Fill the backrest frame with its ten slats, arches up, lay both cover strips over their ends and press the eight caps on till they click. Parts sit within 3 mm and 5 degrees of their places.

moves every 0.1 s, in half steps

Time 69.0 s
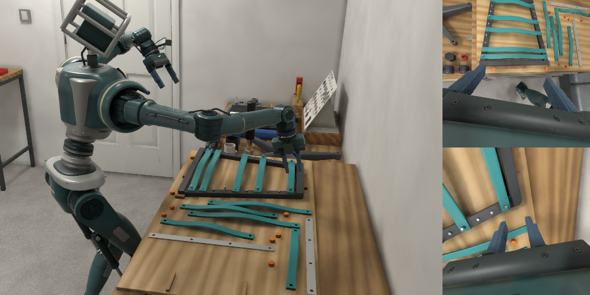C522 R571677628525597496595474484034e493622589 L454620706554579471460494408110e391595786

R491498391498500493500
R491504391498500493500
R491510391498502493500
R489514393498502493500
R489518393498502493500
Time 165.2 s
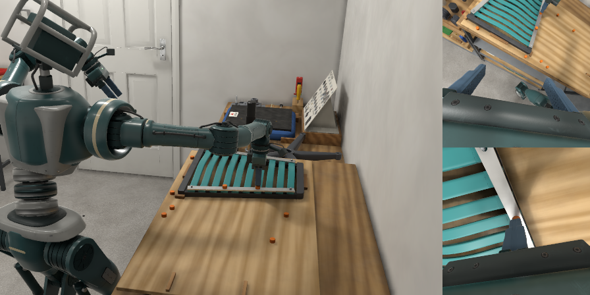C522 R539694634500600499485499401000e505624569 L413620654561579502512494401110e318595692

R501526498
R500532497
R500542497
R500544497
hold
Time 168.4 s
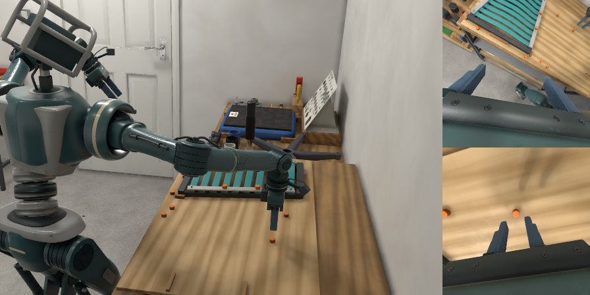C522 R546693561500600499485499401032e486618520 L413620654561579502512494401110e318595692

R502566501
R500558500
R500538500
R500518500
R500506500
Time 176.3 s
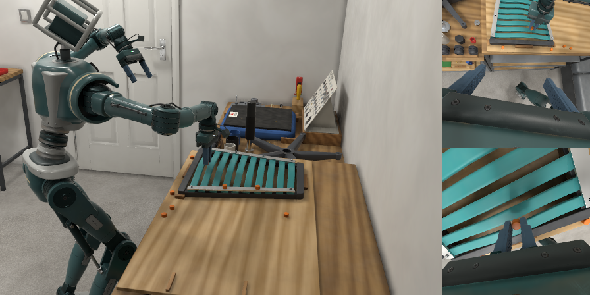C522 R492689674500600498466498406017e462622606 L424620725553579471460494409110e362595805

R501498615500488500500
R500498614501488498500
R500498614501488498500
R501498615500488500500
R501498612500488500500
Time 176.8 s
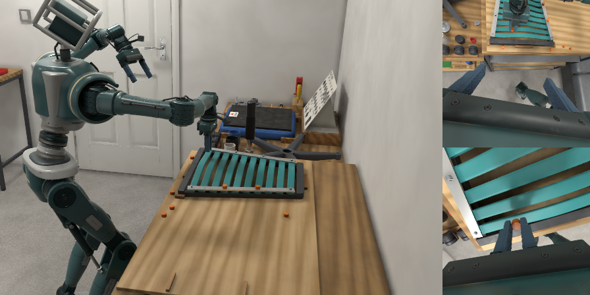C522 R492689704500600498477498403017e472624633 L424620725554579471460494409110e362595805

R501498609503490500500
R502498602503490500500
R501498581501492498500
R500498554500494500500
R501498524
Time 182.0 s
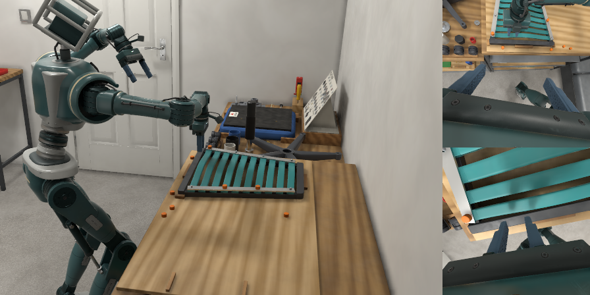C522 R483688699501600499485499401032e471624629 L424620725553579471460494409110e362595805

R463502394
R461502393
R461502393500500503500
R464502393
R464504393
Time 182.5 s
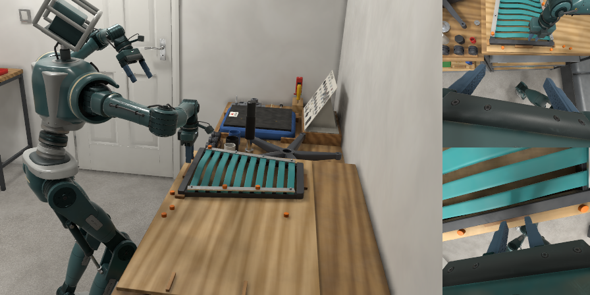C522 R474689671500600500485500401032e458623601 L424620725553579471460494409110e362595805

R463504394
R461502396
R461502396
R464502398e399486428
R466502402e397492439
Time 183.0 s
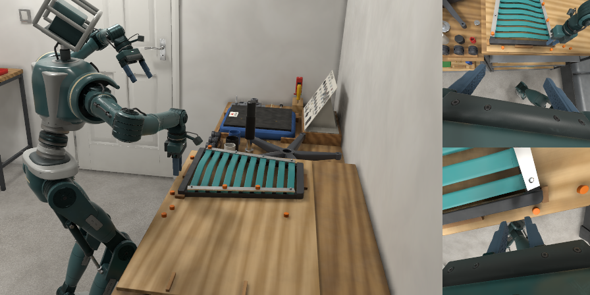C522 R464689644500600500485500401032e435619579 L424620725553579471460494409110e362595805

R476500426
R482500452
R491502477
hold
hold
hold
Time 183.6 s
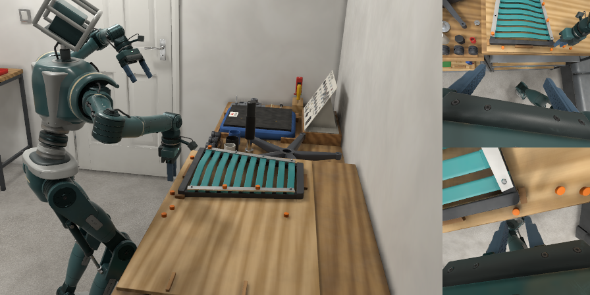C522 R461689635499600500485500401032e421618573 L424620725553579471460494409110e362595805

R502516501
R501534498
R501554498
R500566500
R500558500
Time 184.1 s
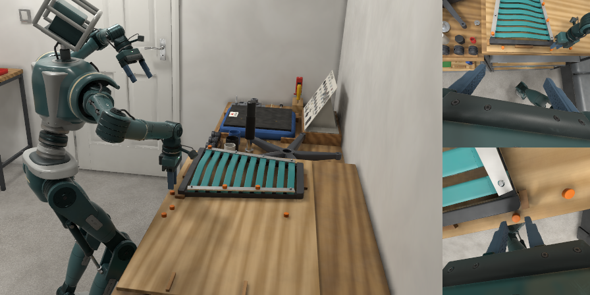C522 R461700635499600500485500401032e425618575 L424620725553579471460494409110e362595805

R500540500
R500518500
R500506500
hold
R500500500500500500468
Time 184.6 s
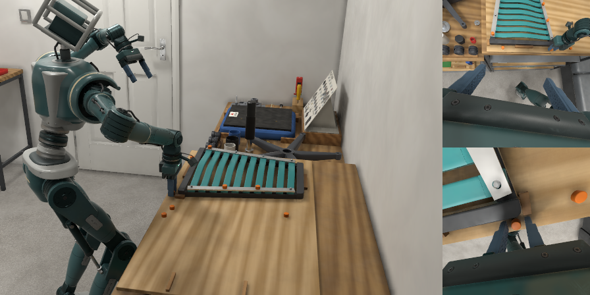C522 R461705635499600500485500401032e428618576 L424620725553579471460494409110e362595805

hold
hold
hold
hold
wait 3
R500484500
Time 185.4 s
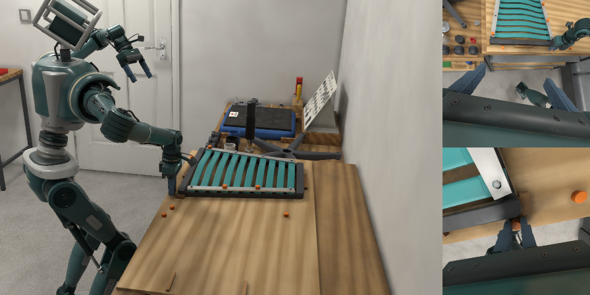C522 R461705635499600500485500401017e428618576 L424620725553579471460494409110e362595805

R500468500
R503448503
R510438510e488506493
R522448531
R536466550
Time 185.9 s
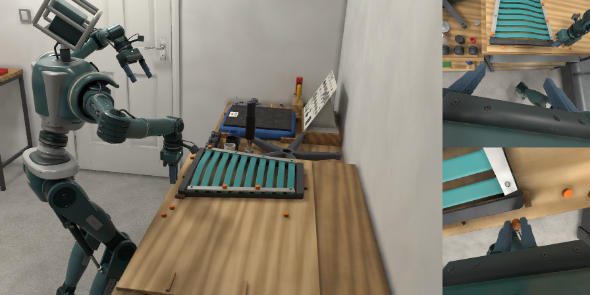C522 R463693638500600500485500401017e426618575 L424620725554579471460494409110e362595805

R549484569
R559492582
R564496589
R564498589
R563498588
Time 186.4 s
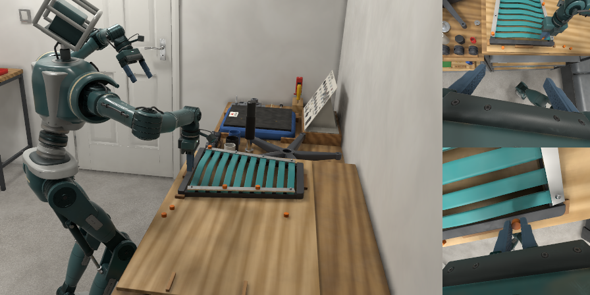C522 R478690659499600499485499401017e449621591 L424620725554579471460494409110e362595805

R563496588
R564496586
R566498587e557500588
R564498589
R564496589
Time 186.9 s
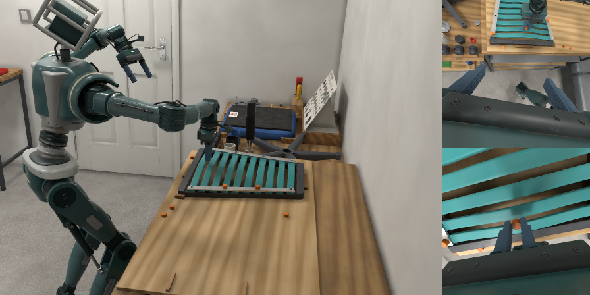C522 R495689682499600499485499401017e466622614 L424620725553579471460494409110e362595805

R564496586
R564498586
R564498586
R564498586
R561498583
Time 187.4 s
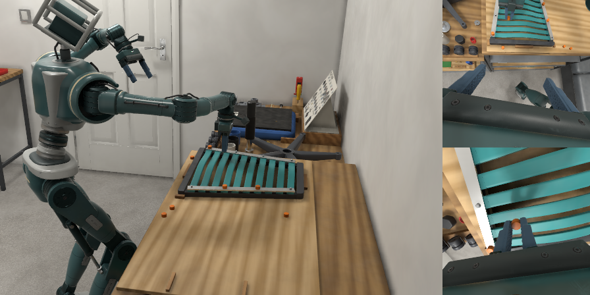C522 R511689705499600499485499401017e473624641 L424620725554579471460494409110e362595805

R557498578
R546500558
R531500538
R516500515
hold
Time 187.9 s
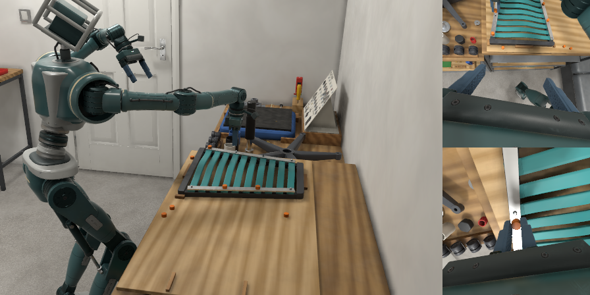C522 R521688719499600499485499401017e471625663 L424620725553579471460494409110e362595805

R501500498498500499500
hold
hold
R506508499
R508514499
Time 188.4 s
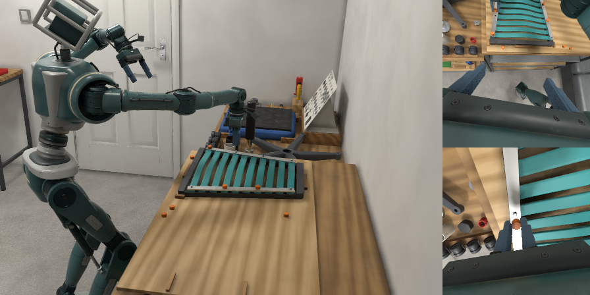C522 R522689718500600499485499401017e471625664 L424620725553579471460494409110e362595805

R508522499
R506528499
R503532500
R500528500
R500520500
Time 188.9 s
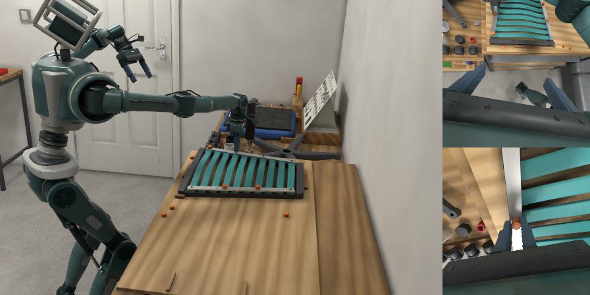C522 R523695718500600499485499401017e470629667 L424620725553579471460494409110e362595805

R500512500500500500510
R502506501502500501506
R500504500
R500500500
R500496500
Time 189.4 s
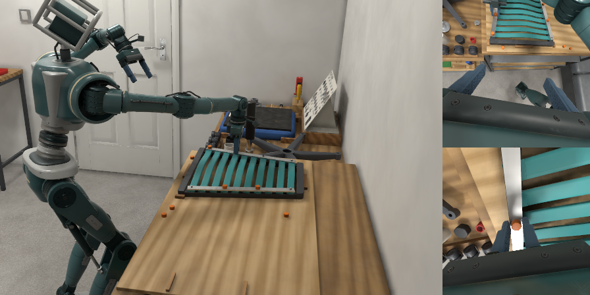C522 R523697718499600499485499401023e470630667 L424620725553579471460494409110e362595805

R500486500
R500478500
R500480500
hold
hold
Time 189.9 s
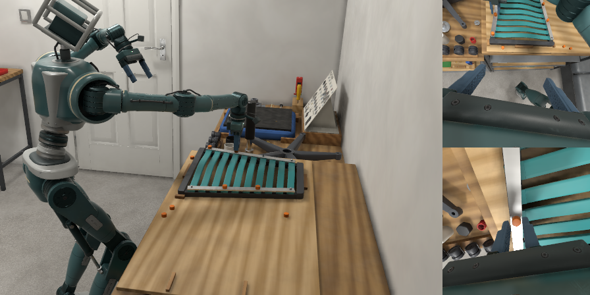C522 R523693718499600499485499401023e470628666 L424620725553579471460494409110e362595805

R500500500500500500477
hold
hold
hold
R500502500
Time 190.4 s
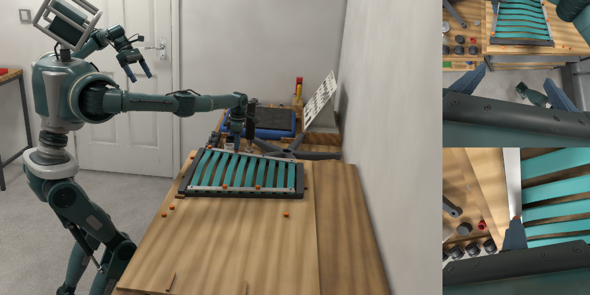C522 R523693718499600499485499401000e470628666 L424620725553579471460494409110e362595805

R500512500
R498526499
R500534500
R500542500
R498544499
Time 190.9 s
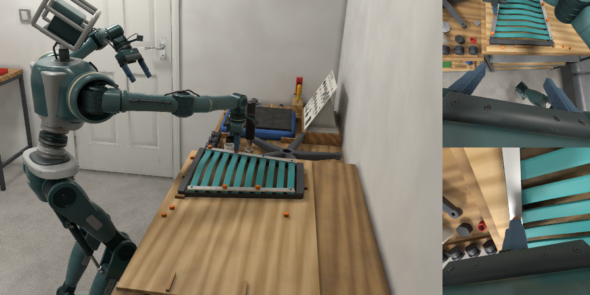C522 R523694718500600500484500401000e470629667 L423620725554579471460494409110e362595805

hold
hold
hold
R498528499
R498510496
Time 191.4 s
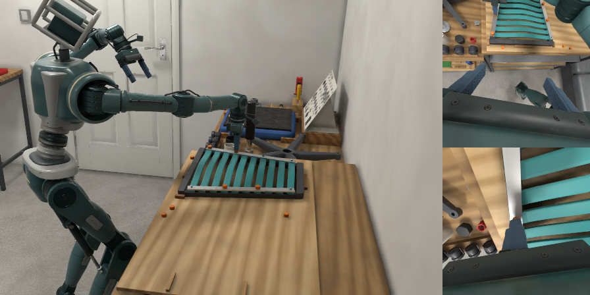C522 R523694718500600500485500401000e470629667 L424620725554579471460494409110e362595805

R493486486
R484464472500500500532
R471458447
R460476426
R452494407e502484375
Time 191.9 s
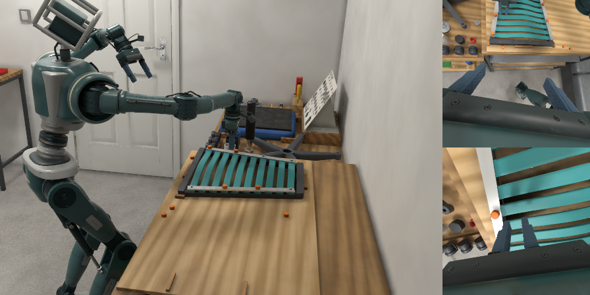C522 R516688706500600499485500401025e473625648 L424620725554579471460494409110e361595805

R447500400e490484373
R444500398
R444502398
R446502396
R446504396
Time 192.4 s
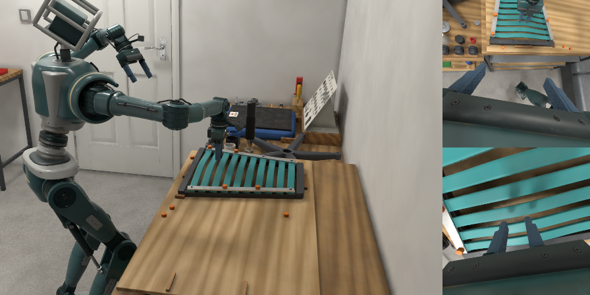C522 R502689679500600500485500401032e467622617 L424620725553579471460494409110e361595805

R446502396
R446502396
R446502396
R446502396
R446502399
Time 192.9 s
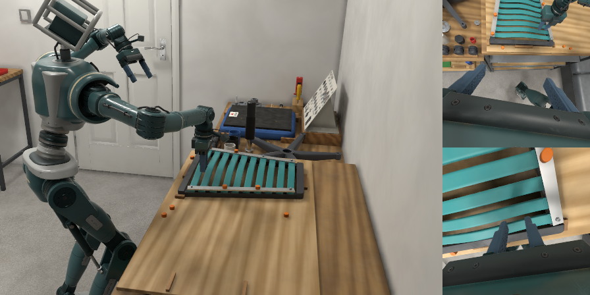C522 R488689652500600500485500401032e450621591 L424620725553579471460494409110e362595805

R446502399
R447500397
R447500397e399494440
R447502397e394496447
R446502399e392496458
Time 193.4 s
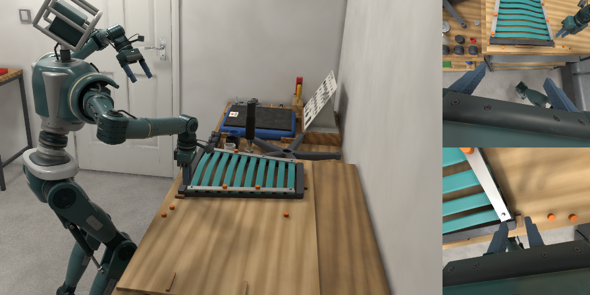C522 R474689625500600500485500401032e424619574 L424620725553579471460494409110e362595805

R444502398
R444502398
R447502400
R452500407e409492495
R461500427
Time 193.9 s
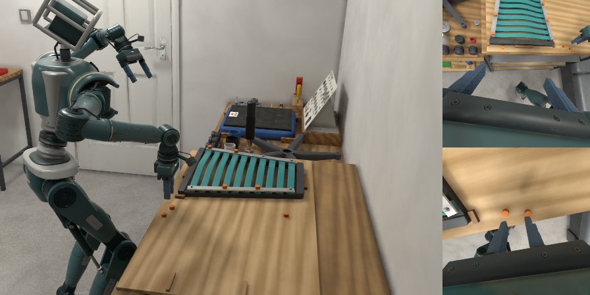C522 R460689600500600500485500401032e396615569 L424620725553579471460494409110e362595805

R474500450
R488500477
R496502492
hold
hold
R500516500
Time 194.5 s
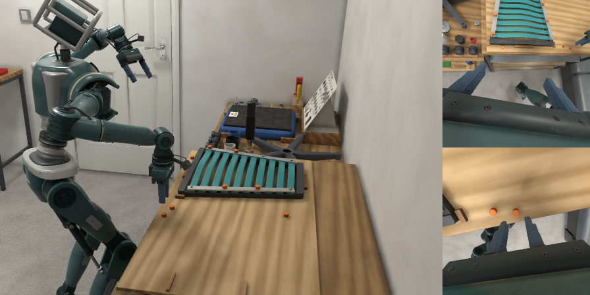C522 R458689595499600500485500401032e390615569 L424620725553579471460494409110e362595805

R500534500
R500554500
R500566500498500499500e520512498
R500558500e517514498
R502540501e516514500
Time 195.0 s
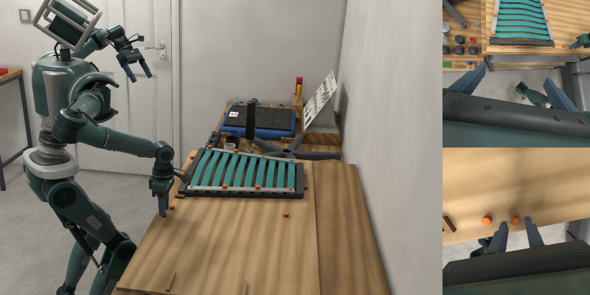C522 R458702595500600500485499401032e394617569 L424620725554579471460494409110e362595805

R500520500
hold
hold
R500498500500500500468
hold
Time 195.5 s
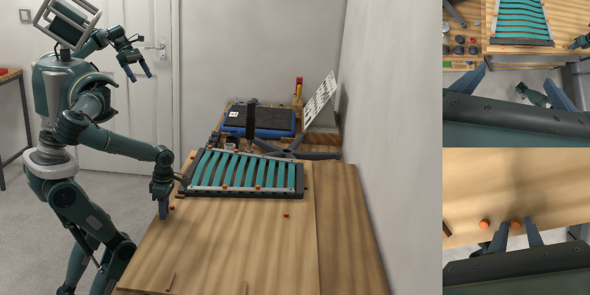C522 R458705595500600499485499401027e395617569 L424620725553579471460494409110e362595805

hold
hold
hold
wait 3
R500486500
R502470501
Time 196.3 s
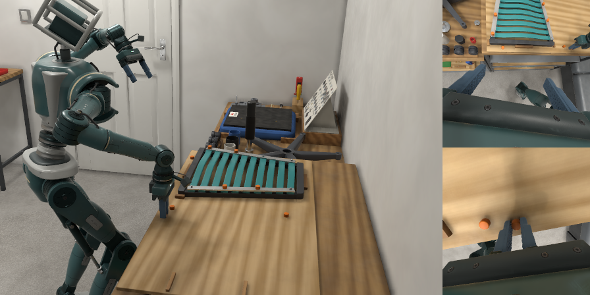C522 R458704595500600499485499401017e395617569 L424620725553579471460494409110e362595805

R502450504
R505440509
R513446529e507500501
R526462550
R540478571
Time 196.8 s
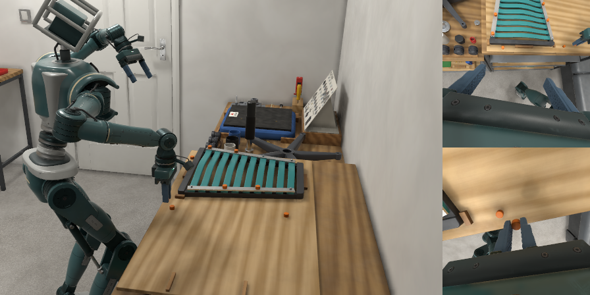C522 R461691601500600499485499401017e396616569 L424620725553579471460494409110e362596805

R544488585
R546494592
R548494593e598516519
R547494591e597516527
R545494584e590512529
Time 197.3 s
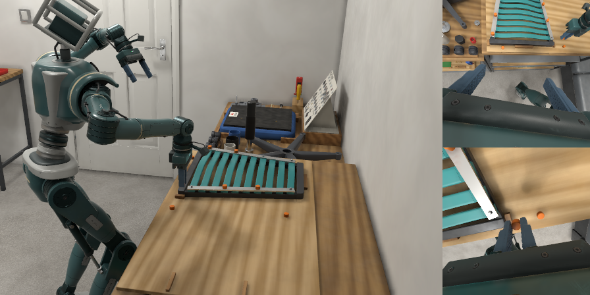C522 R473689624500600499485499401017e420618573 L424620725554579471460494409110e362595805

R533496563
R521496541
R509498520
hold
hold
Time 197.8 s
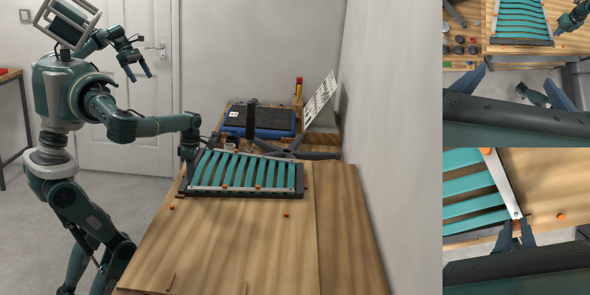C522 R478688634500600499485499401017e431619577 L424620725553579471460494409110e362595805

hold
R504508498
R507514498
R507522498
R504528501
R502530501
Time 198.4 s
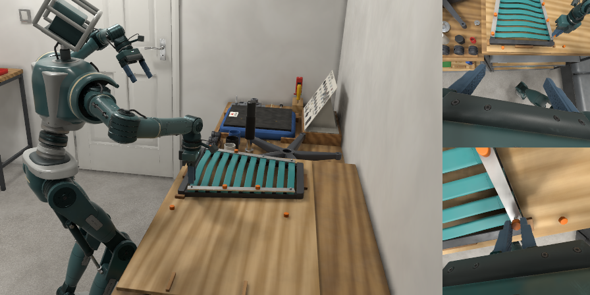C522 R479692634500600499485499401017e432619578 L424620725553579471460494409110e362595805

R500528500
R501520498
R500510500500500500510
R500504500500500500506
hold
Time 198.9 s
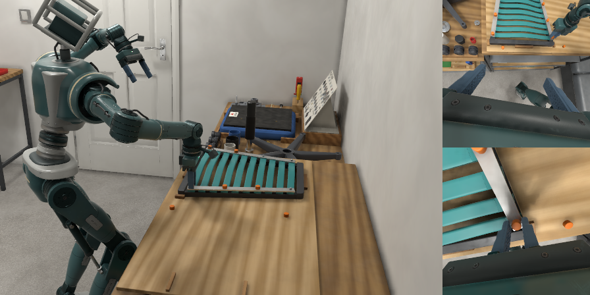C522 R479697634500600499485499401023e433619579 L424620725554579471460494409110e362595805

hold
R500496500
R500486500
R500478500
R497482500
